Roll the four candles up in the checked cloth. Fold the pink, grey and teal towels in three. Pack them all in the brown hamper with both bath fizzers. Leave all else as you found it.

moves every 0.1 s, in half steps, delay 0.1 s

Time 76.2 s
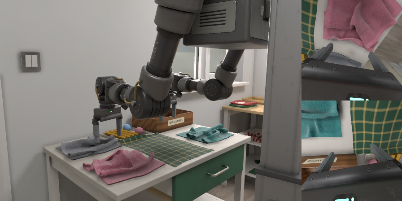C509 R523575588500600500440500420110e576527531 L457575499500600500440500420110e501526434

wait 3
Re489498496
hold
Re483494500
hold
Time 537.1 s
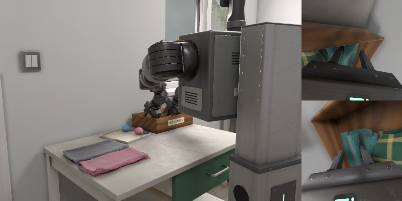C509 R524588664456578545554563444051e583546570 L492588633463577551445437555050e499516540

hold
hold
hold
hold
R497500503501500503486 L497500503501500503486
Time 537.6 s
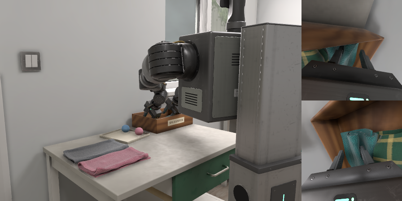C509 R524588664456578545554563444051e583547570 L492588633463577551445437555050e499517540

R493500508503500503500 L493500508503500503500
R486498514505500504500 L488500514504500506500
R482496519506500507500 L484498517506502507500
R481496520508500507500 L484498519506500507500
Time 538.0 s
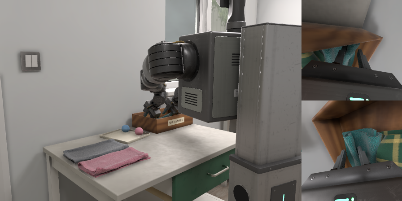C509 R522588666455576547553565446037e583545571 L490588636461575553447434554036e501517540

R482498519508500507500 L479498520506500507500
R479496520508500507500 L481498520508500507500e520512499
R482496519508500507500 L480496518508500507500e512512498
R483496515507500505500 L483498515506500507500e512512498
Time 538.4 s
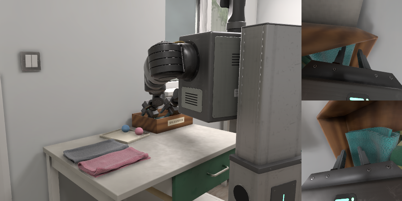C509 R518587670451571551549571449037e582540574 L487587640457570556451429551036e505519540

R487498510505500504500 L489496511e512508498
L495498507503500503500
R499498502
hold
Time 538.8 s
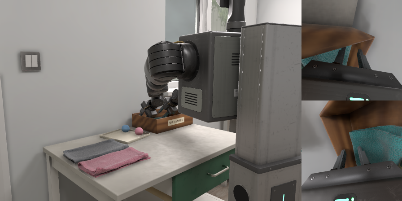C509 R516587672449568553547573451037e582535577 L484587642455568558453427549036e507520540

hold
hold
R503494499 L503494497
R506486496498500499500 L507486494499500497500e466492499
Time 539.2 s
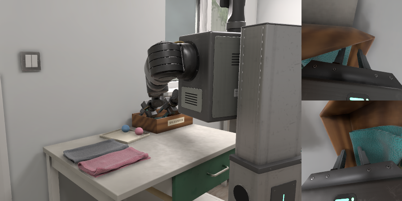C509 R516587672449568553547573451037e582535577 L484587642455568558453427549036e508521540

R509476489497500497500 L508476490497500497500e447484498
R510468485497500497500 L510468485498500495500
R513466479495500496500 L514464482496500494500
R517462479493500495500 L518462477494500493500
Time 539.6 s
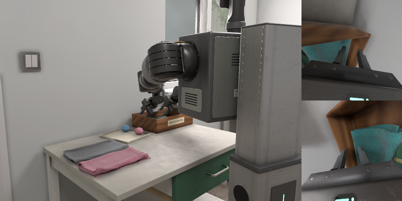C509 R518582670450570551549572450037e582541574 L486582639457569557451428550036e498518540

R521456474492500493500 L522456472493500491500
R523452470491500490500 L524450467491500490500
R523446464488498487500 L529446460488500487500
R523448460484500485500 L531446456484502485500
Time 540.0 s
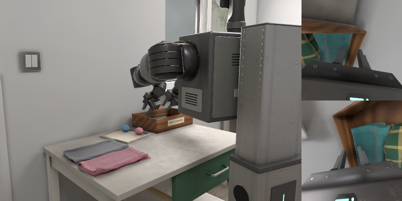C509 R522573665454576547553566446037e581545570 L491573633461575554447434554036e491513539

R524460458486500488500 L521460459486502486500
R522476457487500490500 L509476467488502487500e486476498
R519492454489502491500 L496490473489502489500
R513498451491504494500 L490498477490506494500
